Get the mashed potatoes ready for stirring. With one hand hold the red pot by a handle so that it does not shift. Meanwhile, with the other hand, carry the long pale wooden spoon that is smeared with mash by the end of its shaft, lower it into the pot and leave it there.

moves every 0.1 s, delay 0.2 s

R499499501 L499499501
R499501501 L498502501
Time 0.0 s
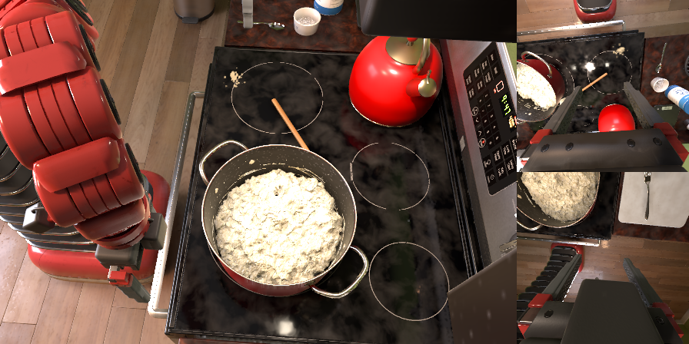C560 R467645292500600500493500400080e446582336 L500644420500600500507500600080e463582452

R499508501e501509499 L498508501e501509499
R499517501e501519500 L498518501e501519499
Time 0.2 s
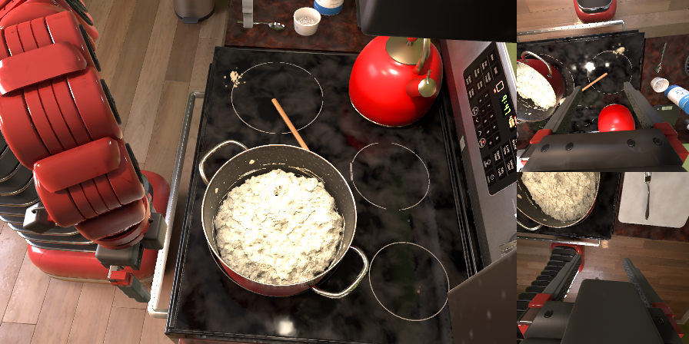C560 R467645292500600500493500400080e446582336 L500645420500600500508500600080e463582452

R499526501e501527500 L499526501e502527499
R499529500e501530500 L499529500e501529499
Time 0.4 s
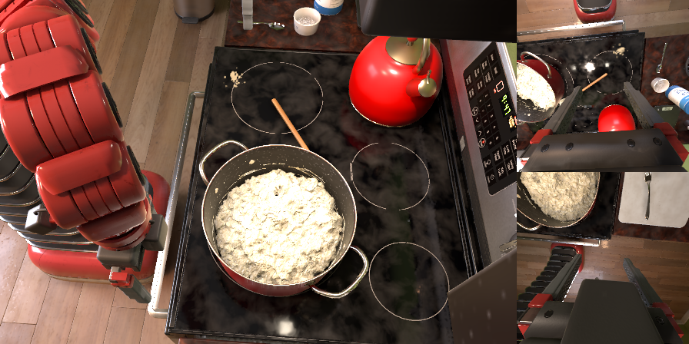C560 R467648292500600500493500400080e446585336 L500647420500600500508500600080e463585452

R499529501e501529499 L499529501e501528499
R498523501e501526499 L499523501e502525499
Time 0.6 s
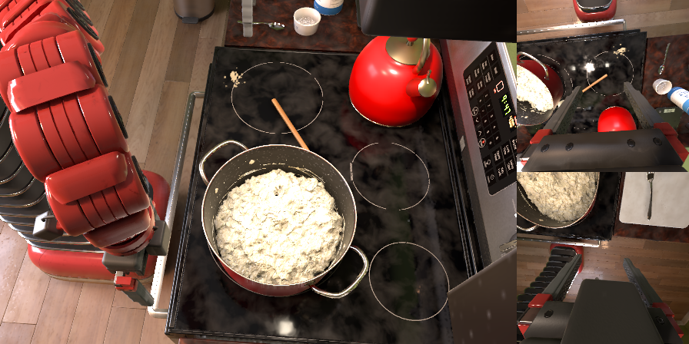C560 R467653292500600500493500400080e446590336 L500653420500600500508500600080e463590452

R498514501e501517500 L499514501e502518500
Le501507499
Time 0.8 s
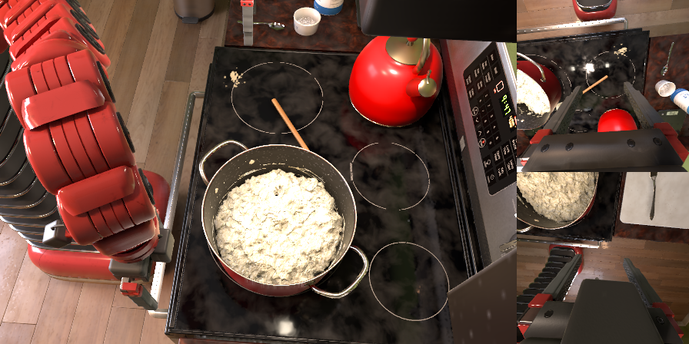C560 R467658292500600500493500400080e446595336 L500658420500600500508500600080e463595452

hold
L498500501
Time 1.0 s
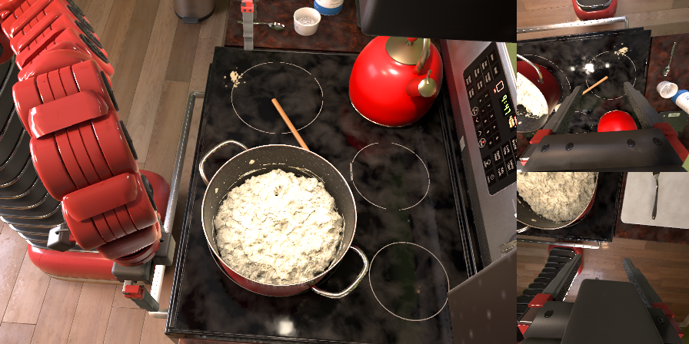C560 R467659292500600500493500400080e446597336 L500659420500600500508500600080e464597452

hold
hold
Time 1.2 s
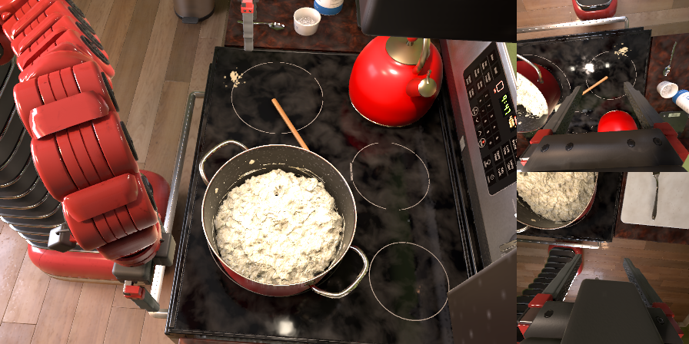C560 R467659292500600500493500400080e446597336 L500659420500600500508500600080e463597452

R500499501500500500496 L499500501500499500497
R506500500499498499500 L501503500499496500500
R514502498498495497492e505508498 L503506499497491501493e503501499
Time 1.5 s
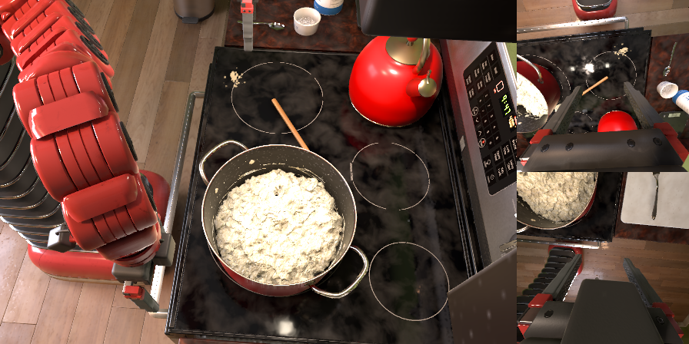C560 R467660292500600500493500400080e446597335 L500659420500600500508500600080e463597452

R524504497497492495500e508514497 L506511498496485502500e507507502
R531507496496490494494e509514497 L508514497494481503495e510509503
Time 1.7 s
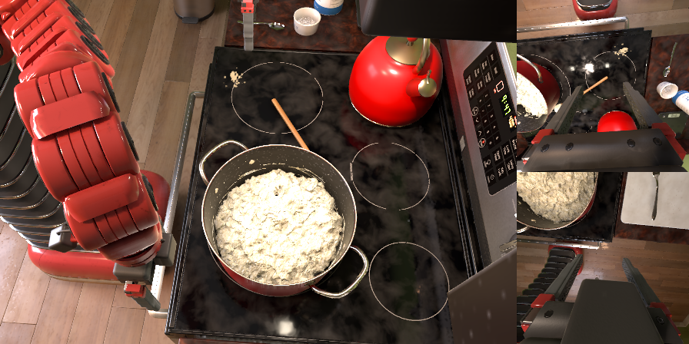C560 R468660292500600500494500400070e446598335 L501660420500600499505501600072e464597452

R536508497496489493500e509510498 L509516496494478503500e510513504
R535507498495489493493 L509516496494478503495
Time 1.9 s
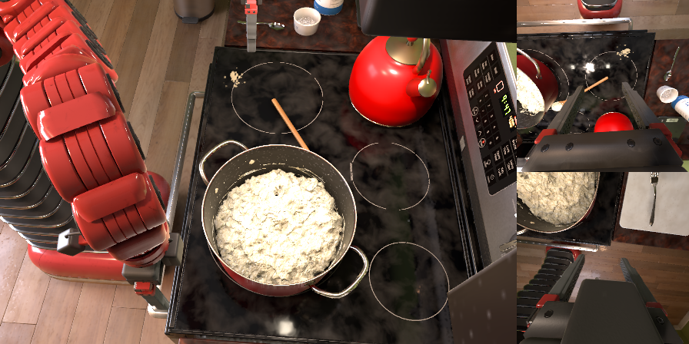C560 R472661291503600498499498400063e448601335 L502662419498600497495503600067e465599453

R533506499495489492500 L507516497495477502500
R531504500495489491494 L507515497495477503495
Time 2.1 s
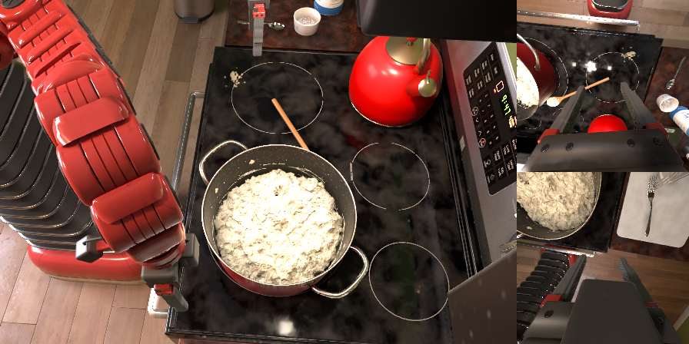C560 R479663290507600496505496400056e449602334 L504665418497600493482506598062e467601454

R530504501495489491500 L507515498496477503500
R529504502495489491493 L506515498496477503495
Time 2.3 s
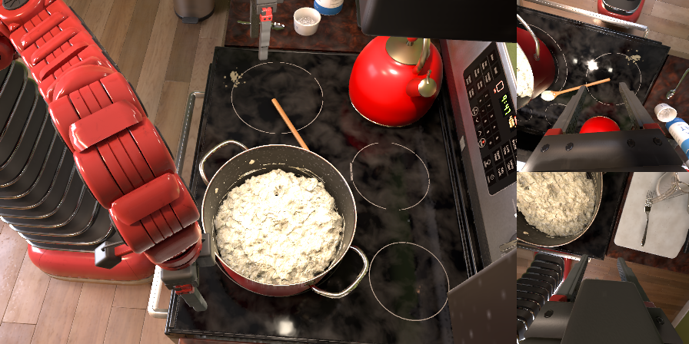C560 R485664289511599494512492401050e450602335 L505668417496599489469509594057e468602454

R528505503495489491500 L507515497496477503500
R527504503495490491494 L507515498497477503495
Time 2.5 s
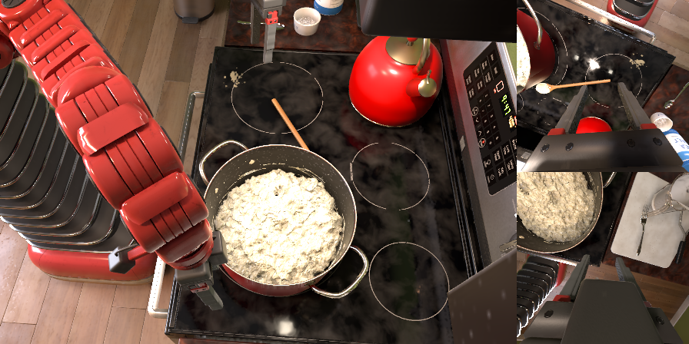C560 R490665289517598492518489402043e451603336 L506671417495599487455510589052e469602455

R525503504495490491500e501503505 L506515498498477503500e506514501
R525503504495490491494e501530501 L507514498499476502495e505515501
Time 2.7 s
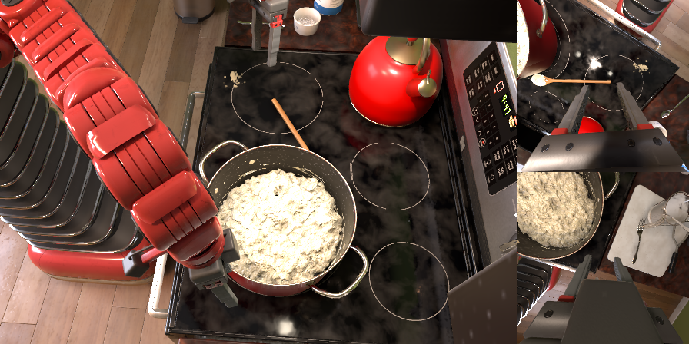C560 R495666290522597491523485404037e451603337 L508674416495599484443511582047e470603455

R524504505496489491500e499536498 L506514498499476503500e506518500
R524505506495488491494 L506515499499476503495
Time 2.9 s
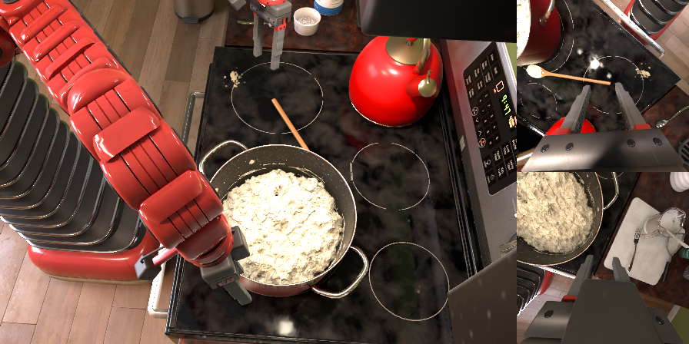C560 R500667290528596490528482406031e451605337 L509677416495598482432510573042e470606455

R525506507495488491500 L506515498499477503500e504515500
R524503506495489491500e499515502 L506515499499477502500e503511499
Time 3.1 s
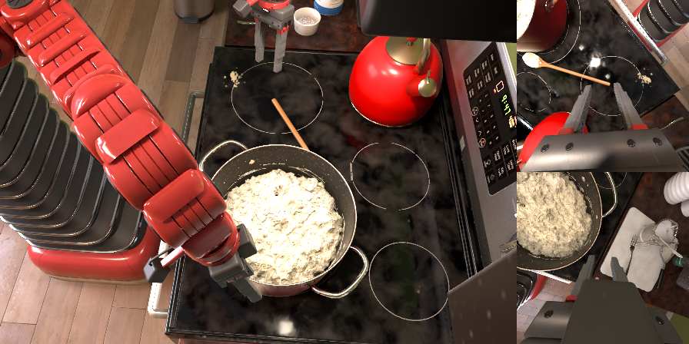C560 R504667291533594489533478408025e451612337 L511680415496598481422509562037e471608455

R523502506496490490500e498518499 L506515499499477502500e503508498
R522502506496490491500e497523496 L506515500500476502500e504503495
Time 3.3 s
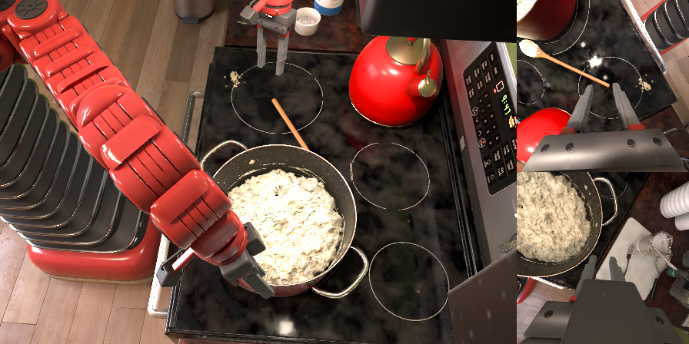C560 R508669292538592489538473411025e450614337 L512683415497598480414507550037e471610455

R522504505496490491500e497524493 L506515499500476502500
R522505505495490491500e497526492 L505516498500476502500e502507494
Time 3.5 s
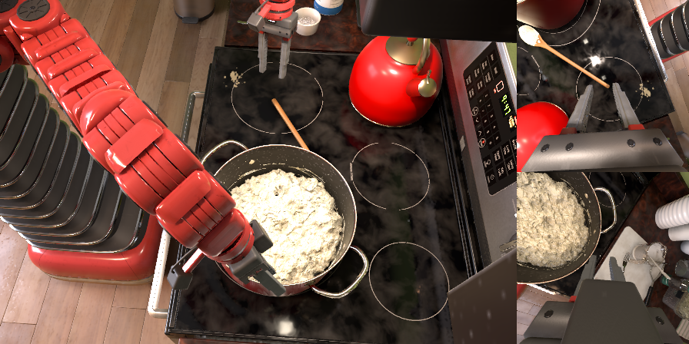C560 R513669293544589489542469415025e450618337 L513686415498598479407506537037e472611454

R523505506495490491500e496527491 L505516498500477501500e501512495
R523503506495490490500e496527489 L504516500500477502500e502511495
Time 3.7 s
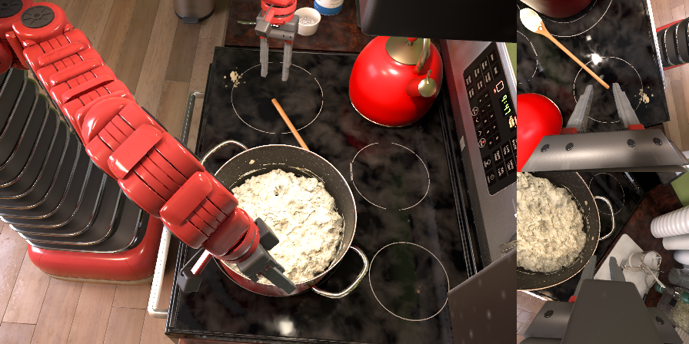C560 R516670293549587490545465418025e449622335 L514689414499598479403504523037e472612453

R522505506495489491500e497527486 L504516500500476502500e502506493
R522506505496489491500e498526485 L504516500500476501500e502502492
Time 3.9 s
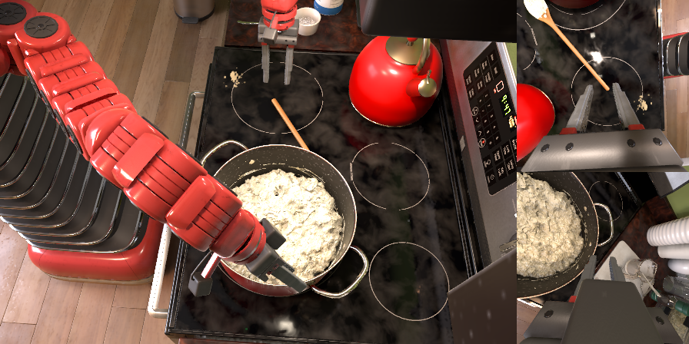C560 R521671294554584490548460422025e448627334 L516692414501598479400503509037e472614453

R523507505496489491500e499523488 L503517499501476501500
R522507504496490491500 L503516500501477501500
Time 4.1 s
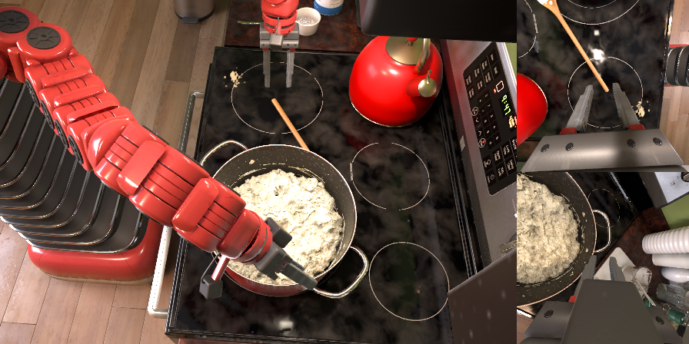C560 R525672295558581491551455427025e448631331 L517695414503598479400502495037e472614452

R520506503496491491500 L502515500501479501500
R517506503496492493500 L502512501500482500500e501504493
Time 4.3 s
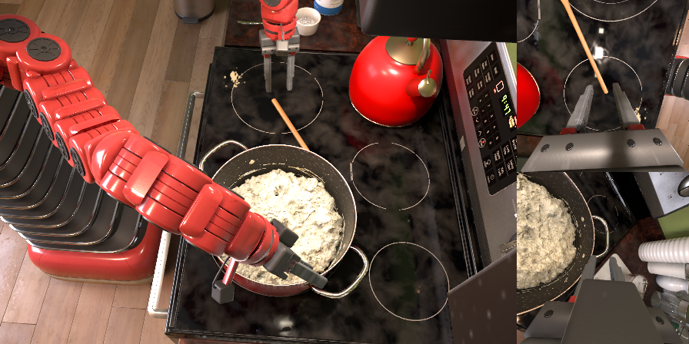C560 R529674296563578494554451431025e448634329 L517698413505598480402501480037e473614450

R512506503497494494500 L501509501500485500500e500507497
R508505501498496495500 L499507502500489500500e501510499
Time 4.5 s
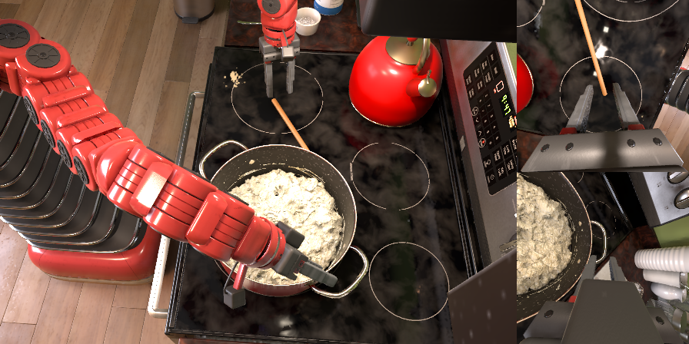C560 R533675296567574495555447435025e448637329 L518701413506598481405500468037e473614448

R503503501499497497500 L500504502e501507500
Le502504499
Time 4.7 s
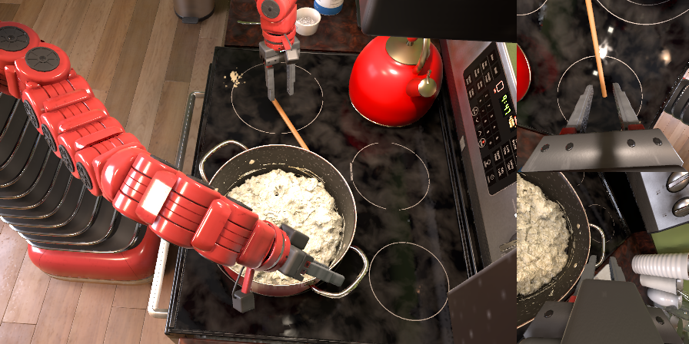C560 R535676297569572497555444438025e448638328 L518703413507598482408499460037e472615448

L499499501
R499498501
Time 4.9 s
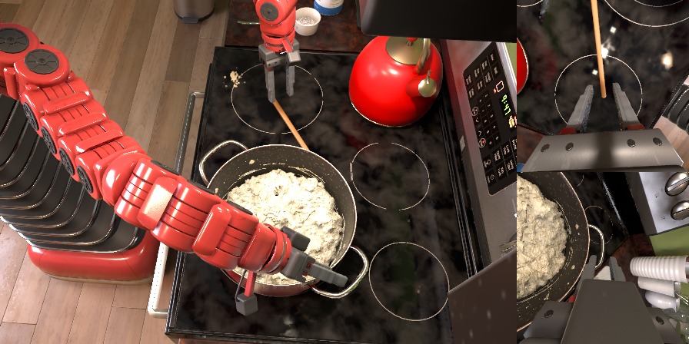C560 R536677296570571498556443440025e448639327 L518704414508598482410499457037e472616448

hold
hold
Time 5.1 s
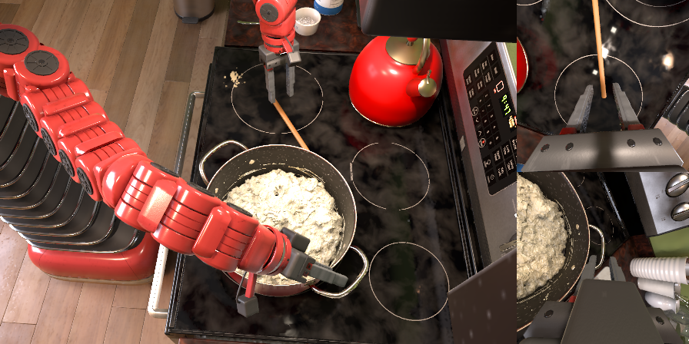C560 R536677297570571498556443440025e448639327 L518704414508598482410500457037e472616448

hold
R498498501 L498498500
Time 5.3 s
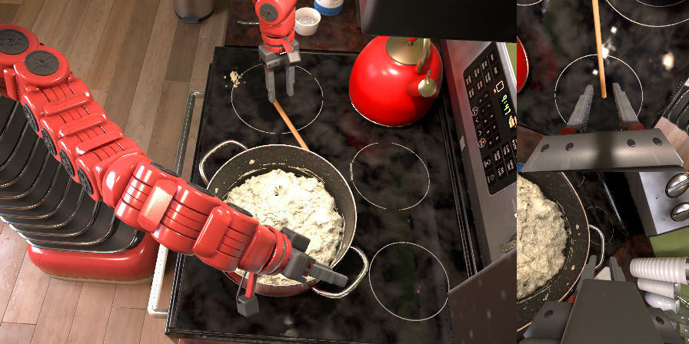C560 R536677297570571498556443440025e448639327 L518704414508598482410500457037e472616448

R498497502 L497497501
hold
L498498501
hold
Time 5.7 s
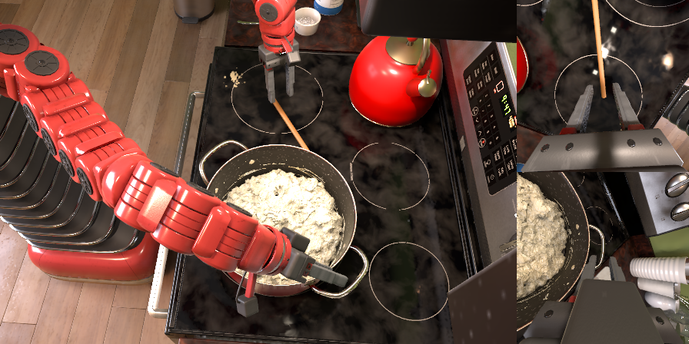C560 R536677297570571498556443440025e448639327 L518703414508598482410500457037e472615448

hold
hold
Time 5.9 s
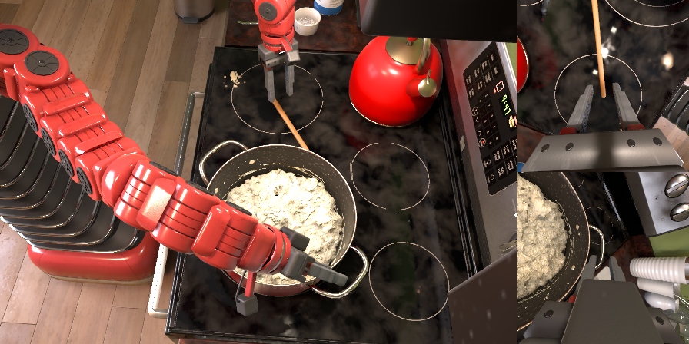C560 R536677297570571498556443440025e448639327 L518703414508598482410500457037e472615448

R504505500 L499506501
R511512500 L500514501
R519521499 L500523500
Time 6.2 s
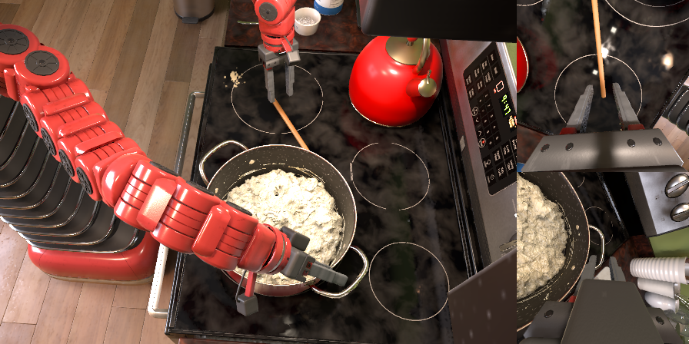C560 R536677297570571498556443440025e448639327 L518704414508598482410500457037e472616448

R525524498 L501528501
R523523500499501500500 L499526500
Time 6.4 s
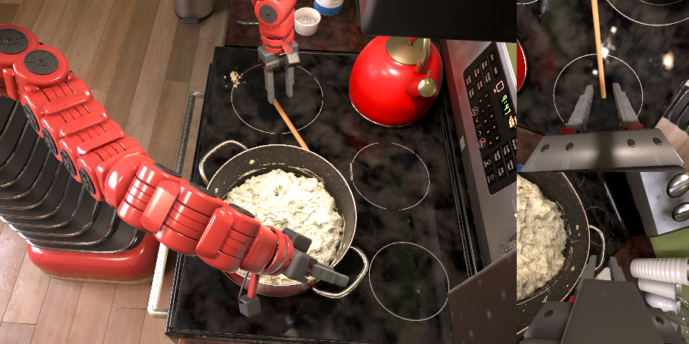C560 R538680297570571498556443440025e451639328 L518707414508598482410499457037e473618447

R518517500 L499521501
R511509501 L499513501e505507493
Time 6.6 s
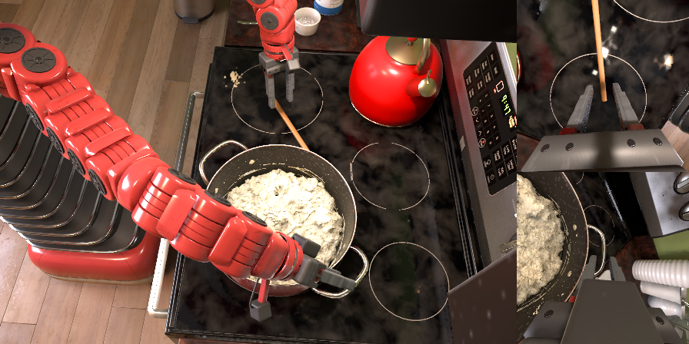C560 R543685296570571499556443439025e456637328 L519712414508598482410499457037e474622447

R506504500 L499507501e504502494
R502501500 L498503501e503500495
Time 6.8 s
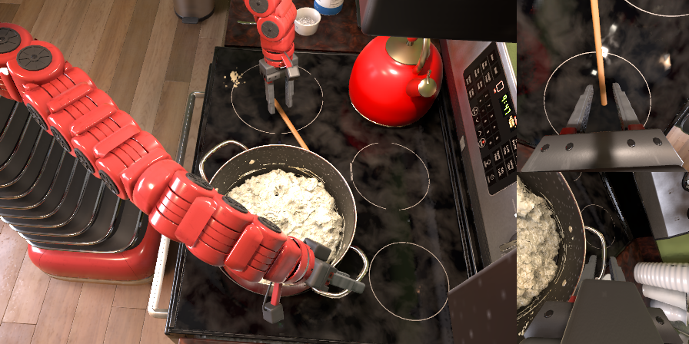C560 R547688296570571498556443440025e458635327 L519716414507598482410499457037e474623446

Le502503497
hold
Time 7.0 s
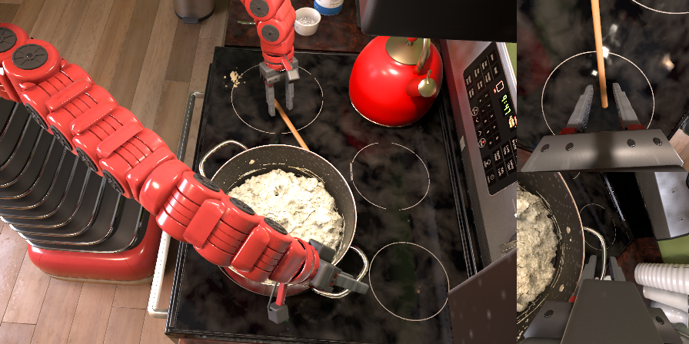C560 R548689296570571498556443440025e459634327 L519717414508598482410499457037e475623445

R498498502500500500475 L498500501500499500462
hold
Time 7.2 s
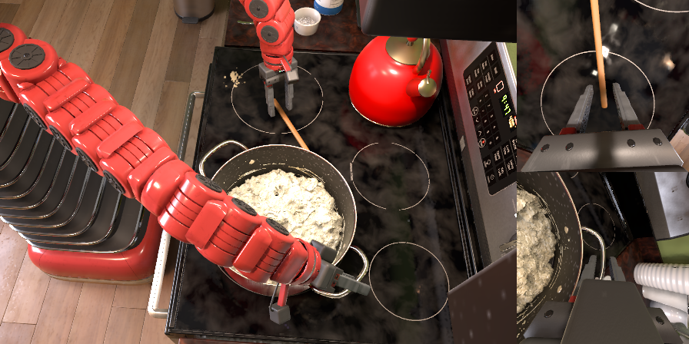C560 R548689296570571497556443440025e459634327 L519717414508598482410500457038e475622445

hold
hold
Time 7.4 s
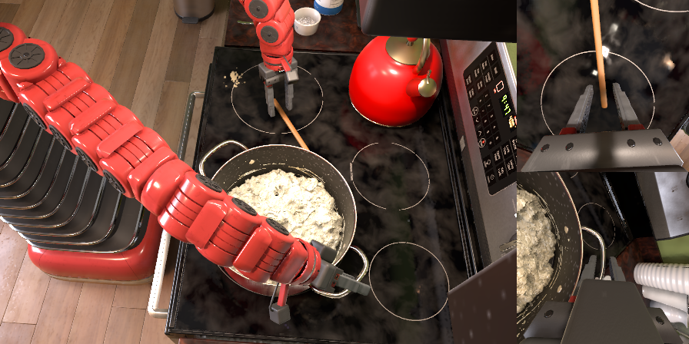C560 R548689296570571497556443440025e459634327 L519717414509598483410500457037e475622444

R499498501 L499500500
hold
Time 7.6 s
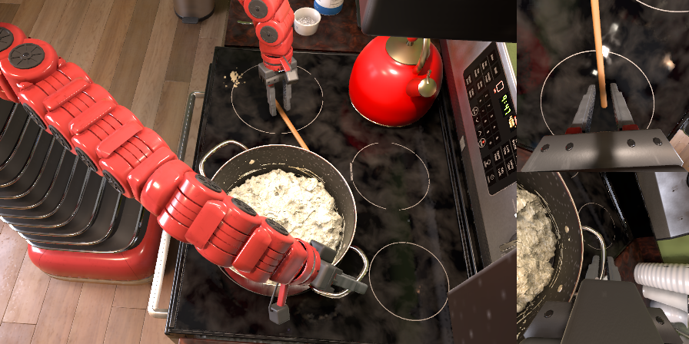C560 R548689296570571497556443440012e459634327 L519717414509598483410500456014e475622445

hold
hold
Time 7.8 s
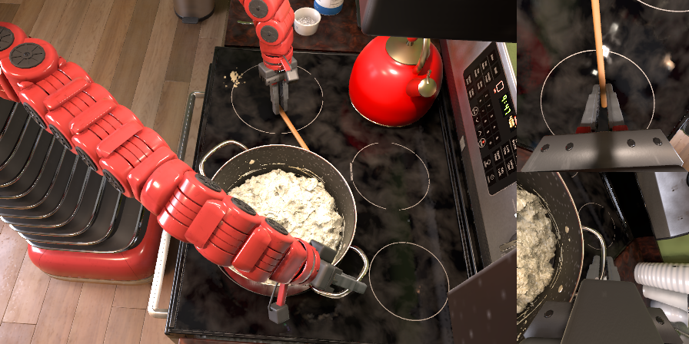C560 R548689296570571497555443439012e459634327 L519717414509598483410500456011e475622444

R499498501499499500500 L498491502497501500500
L498481505495501500500
L502465511494501500500e498483524
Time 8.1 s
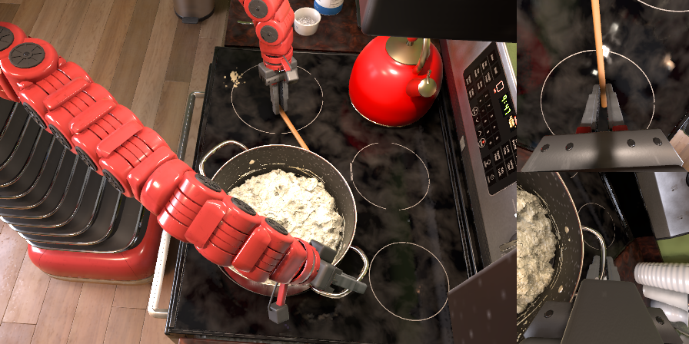C560 R548689296570571497555443439012e459634327 L518717414508598482410500457011e474622445

L505454515495500501500e499480527
R498498501 L509443516497500501500e500480528
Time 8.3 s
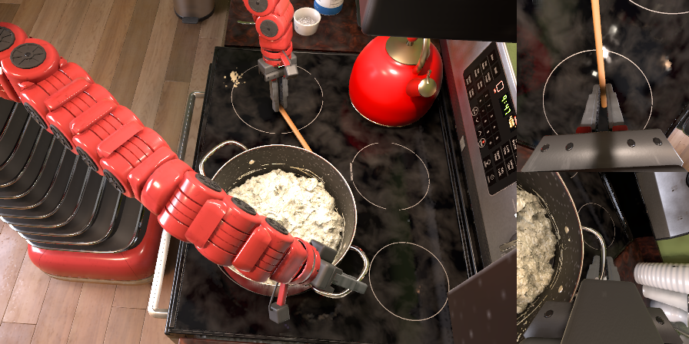C560 R548689296570571497555443439012e459634327 L518712415509597479410499457011e474619448

L509437515500500501500e500484525
L509433512502500501500e503485517
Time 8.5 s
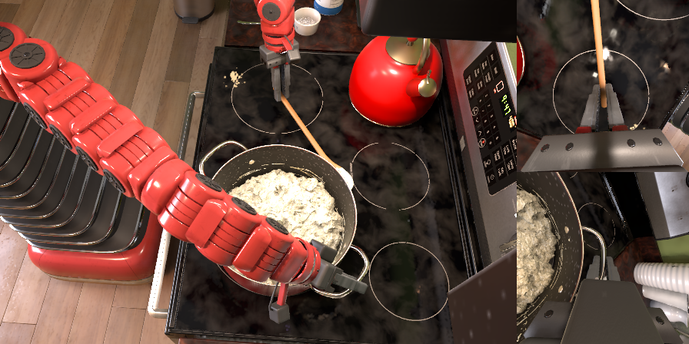C560 R548689296570571497555443439012e459634327 L520703418508597477410498457011e473614453

L507433509503500501500e505485509
Re501497498 L506440506503499501500e507487501
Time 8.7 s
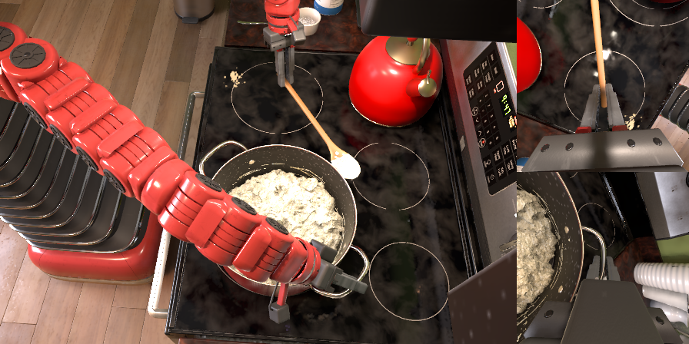C560 R548689296570571497555443439012e459634327 L521695420508597478410498457011e473613455

L504451504503499500500e507486495
L502470503
